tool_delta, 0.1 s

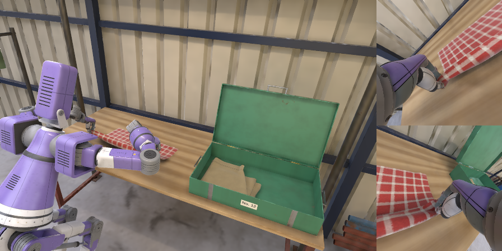R -178 849 1188, 0 100 -1, 92 1 38, 0, tips 16 45 122, 21 54 124, 4 54 124, -12 51 122. L -629 849 1394, -9 99 4, -44 0 -90, 0, tips 15 -41 124, 21 -54 126, 5 -51 125, -13 -46 122. Base. Camera 947, 2 48 87, 100 -4 0

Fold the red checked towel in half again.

R485483512504496500501t501506498i499495498m500498499r500501500 L501523512494500500501t501485494i499511496m500503498r500500500 B500500500
